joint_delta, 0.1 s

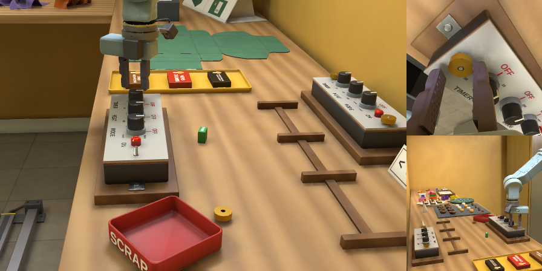R joints -27 33 -19 95 -3 62 103, 572 131 89, 0 1 -100, 89 -45 0, 31. Torso joints 431. Camera 571 -777 398, 12 90 -42, 99 -12 3

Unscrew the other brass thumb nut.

R451509419516559501727500
